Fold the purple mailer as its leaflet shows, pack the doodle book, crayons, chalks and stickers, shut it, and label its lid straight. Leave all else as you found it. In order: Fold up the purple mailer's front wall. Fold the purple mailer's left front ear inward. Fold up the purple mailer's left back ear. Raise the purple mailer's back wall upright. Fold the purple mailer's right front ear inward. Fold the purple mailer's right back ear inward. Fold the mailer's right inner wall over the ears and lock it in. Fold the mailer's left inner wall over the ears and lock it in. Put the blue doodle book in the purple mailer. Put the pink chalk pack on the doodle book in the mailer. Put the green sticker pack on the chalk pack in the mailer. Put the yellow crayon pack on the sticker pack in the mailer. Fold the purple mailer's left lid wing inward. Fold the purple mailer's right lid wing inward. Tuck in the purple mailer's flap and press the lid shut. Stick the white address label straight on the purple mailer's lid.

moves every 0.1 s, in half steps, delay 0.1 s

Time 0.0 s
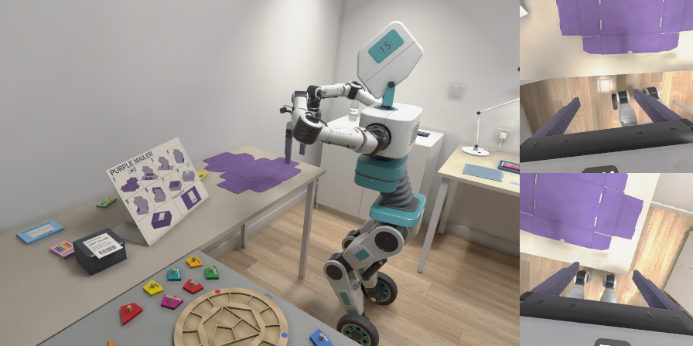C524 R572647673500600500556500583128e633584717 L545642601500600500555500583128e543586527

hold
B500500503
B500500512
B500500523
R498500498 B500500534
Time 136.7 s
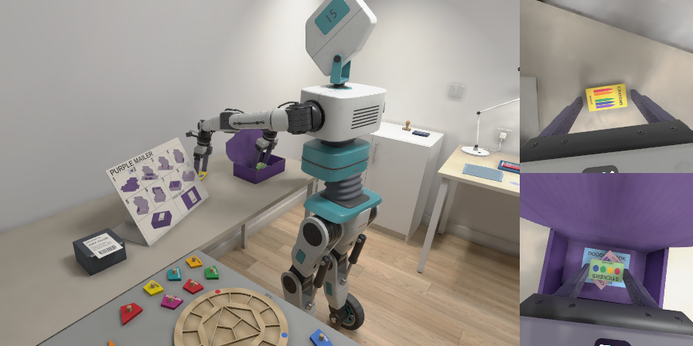C524 R507680665477595520564500576079e587590679 L431687645486599503521500598114e474597580

hold
R500500500500500500515 L500500500500500500497
L500500500
hold
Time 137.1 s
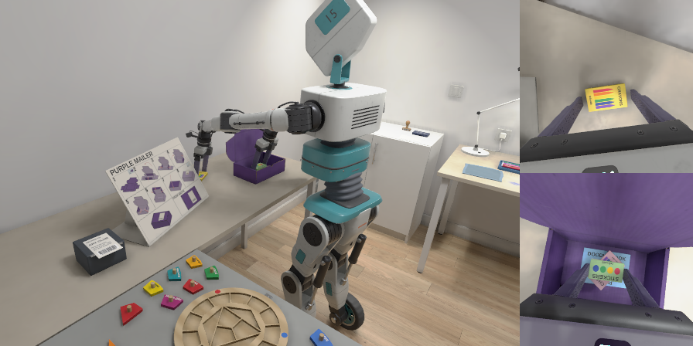C524 R507680665476595520564500576079e587590679 L431687644486599503521500598114e474597580

L500500500500500500497
hold
L500500500500500500497
hold
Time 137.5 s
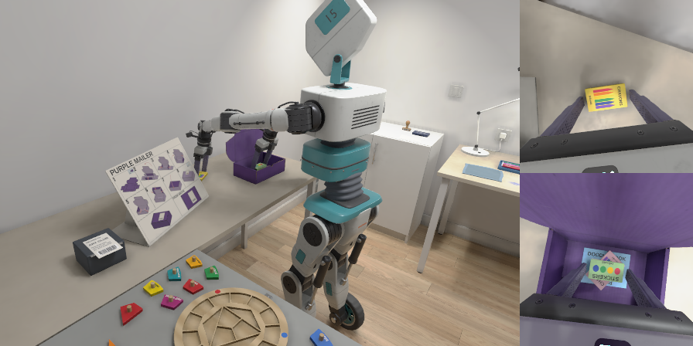C524 R507680665476595520564500576094e587590679 L431687644486599503521500598106e474597580

L500500500500500500497
hold
L500500500500500500497
hold
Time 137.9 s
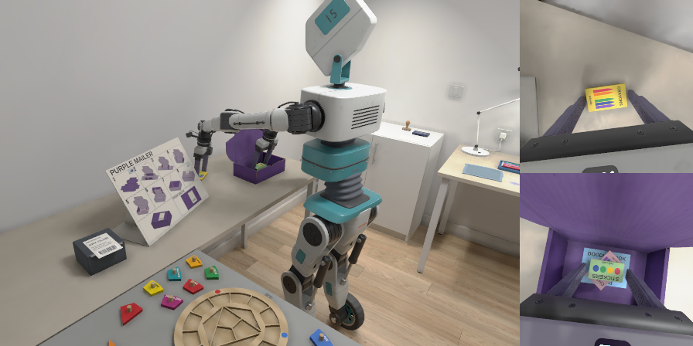C524 R507680665476595520564500576094e587590679 L431687644486599503521500598099e474597580

L500500500500500500497
hold
L500500500500500500497
hold
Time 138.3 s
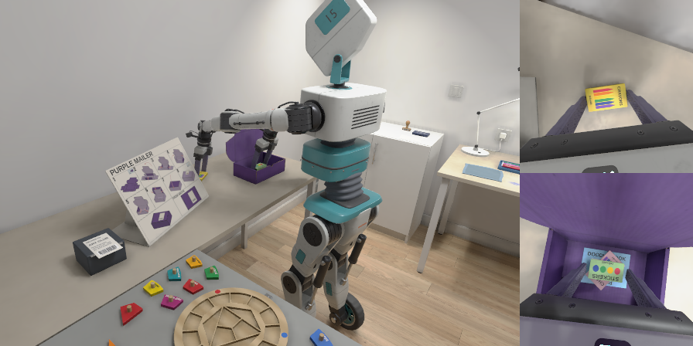C524 R507680665476595520564500576094e587590679 L431687644486599503521500598094e474597580

L500500500500500500497
hold
L500500500500500500497
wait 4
R502468498 L500466498
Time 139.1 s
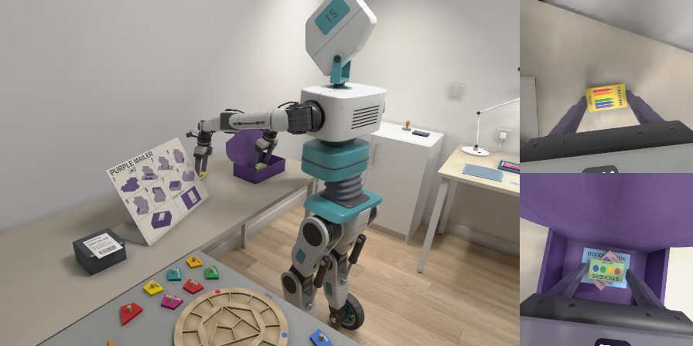C524 R507680665476595520564500576094e587590679 L431687644486599503521500598091e474597580

R505434497 L503430497
R511412498 L510406482500508500500
R521408505 L525406463500516498500
R540418521 L538422441500518498500
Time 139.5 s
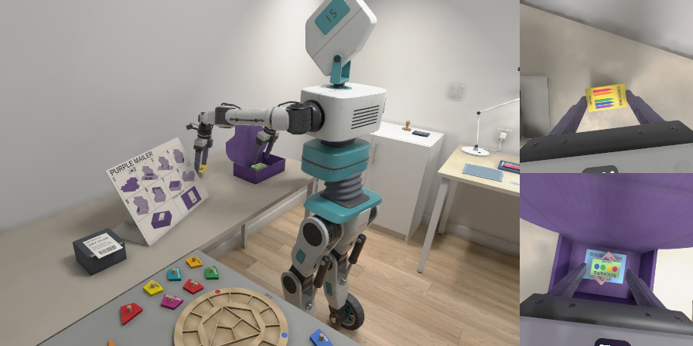C524 R508665665476595520564500576094e592580682 L433672642486599504525500597091e465584568

R559438540498504500497 L554444426500518500500
R570462555488524497500 L571464424498520500500
R578480561477546495500 L584478429498520498500e484476416
R580488565472554496500 L594490437498520498500e492478437
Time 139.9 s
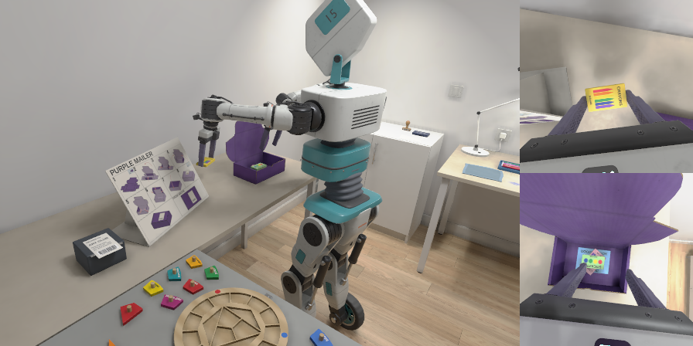C524 R520653673478596518570503571094e604575687 L443661628486599506537500593091e460578551

R581490566472556496500 L599498451498520498500e496486454
R581490566472556496497 L605502481498520498500
R577490567473556494500 L606504514498520498500
R565492574471554493497 L596506548496520499500
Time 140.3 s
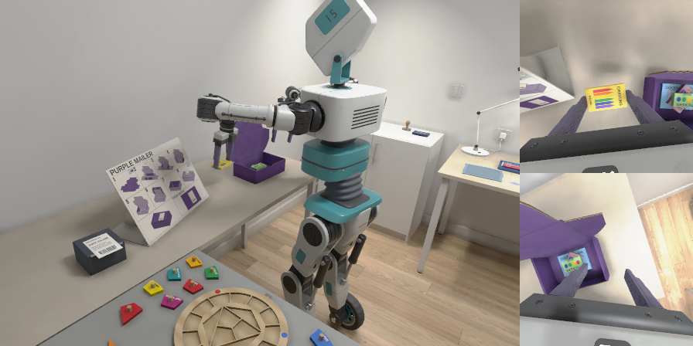C524 R540650689486599502595513528088e626576691 L468659619488599508553499585091e459575544

R545490582472554496500 L582506572498518500500
R499492578474554496497e480502499 L574506580498518498500
R454494567474550496500e425500497 L569504577500518498500
R433496552477548495497e401510492 L563504574502518498500
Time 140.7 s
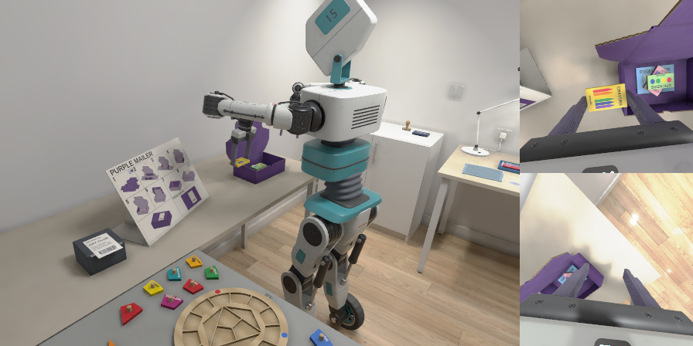C524 R545648706487598485598511484082e622577691 L486660634489599508564501576091e464576565

R428496539479548495500e395512482 L562504571500516498500
R432496528478546497497 L562502571500516498500
R438494519480546498500 L560502569502518500500
R450496511482544496497 L557502564502518500500
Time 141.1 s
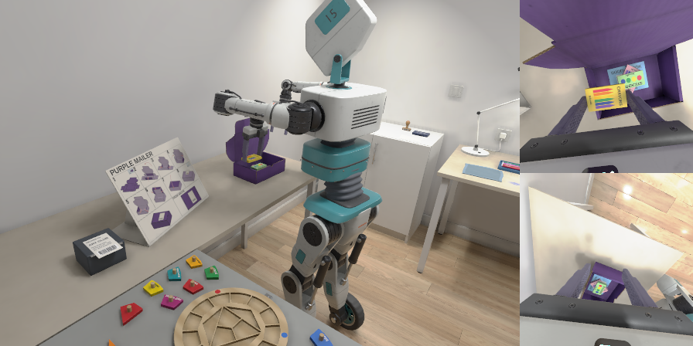C524 R530647714482594472586501449076e600580686 L500661650491599509574500568091e473578581

R472498506490526498500 L551502557502518500500
R491500502498508500497 L541502546502516500500
L523500526502510500500
R502500502500500500497 L505500507
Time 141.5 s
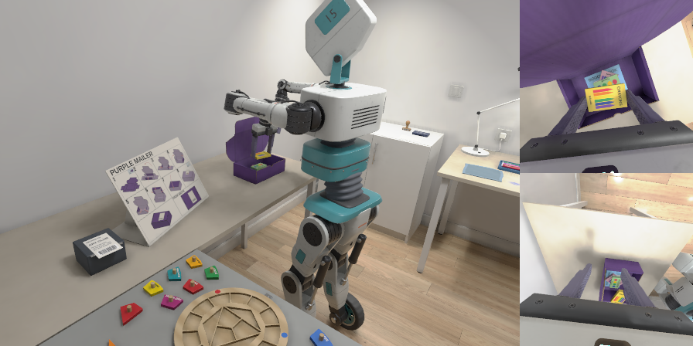C524 R525646715479593469576496435070e593581683 L510662662492599511582500558091e480579590

hold
R498500500500500500497
hold
R500500500502500500497
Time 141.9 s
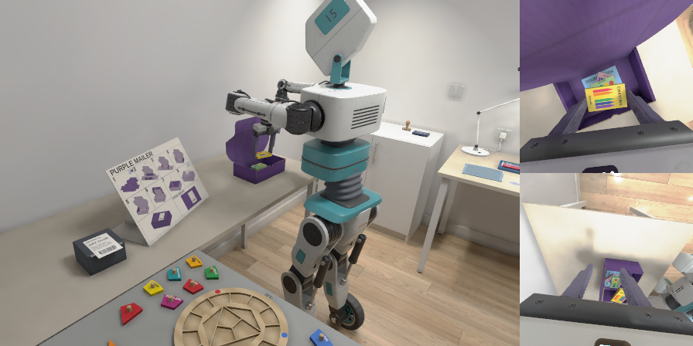C524 R525646715479593469576496435064e593581683 L510662662492599512582500557091e480579590

L500500500
R502500502500500500497
R500500500
R498500498500500500497
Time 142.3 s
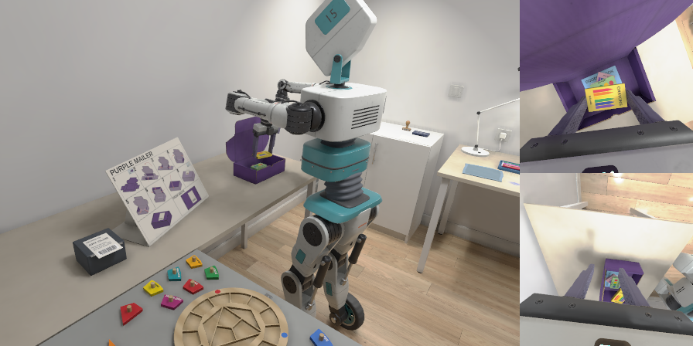C524 R525646715479593469576496435058e593581683 L510662662492599512582500557091e480579590

hold
R502500500500500500497
R500500500
R500500500500498500497
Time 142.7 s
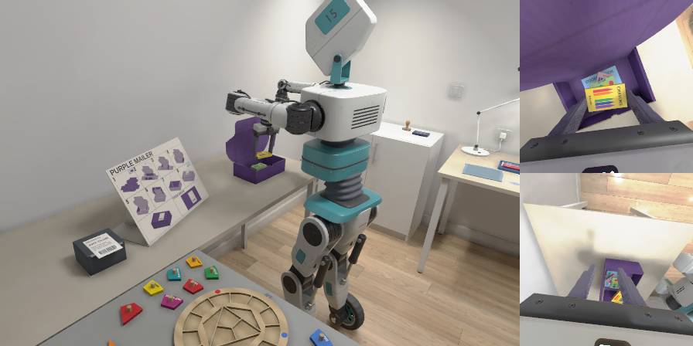C524 R525646715479593469576496435052e594581683 L510662662492599512582500557091e480579590

hold
R500500500500500500497
hold
R500500500500500500497
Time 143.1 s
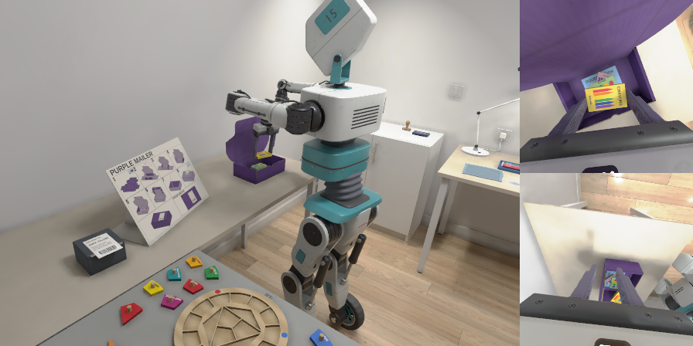C524 R525646715479593469577496436046e593581683 L510662662492599512582500557091e480579590

hold
R500500500500500500497
hold
R500500500500500500497 L498506502
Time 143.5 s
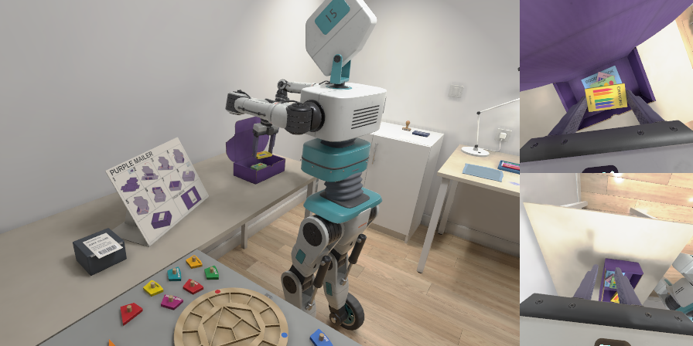C524 R525646715479593469577496436040e593581683 L510662662492599512582500557091e480579590

L488526506
R500500500500500500497 L482546508500502500500
L484554507
L490550506
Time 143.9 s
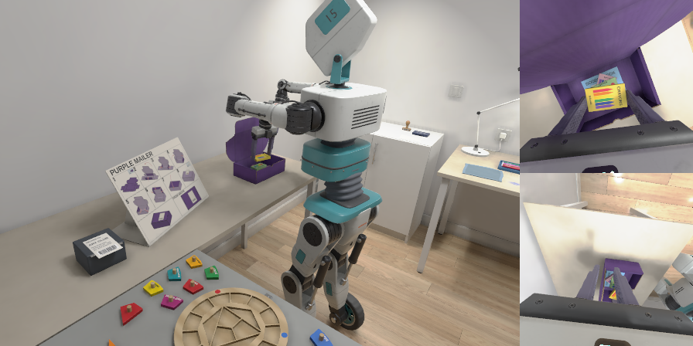C524 R525646715479593469577496436034e593581683 L508669663492599511582500557091e481584590

L492540506
L492528506500500500515
L495514505
hold
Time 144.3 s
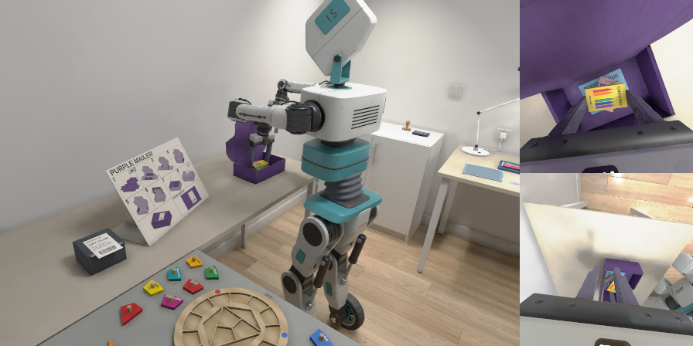C524 R525646715479593469577496436034e593581683 L506677664492599511583500557091e482588591

hold
hold
hold
hold
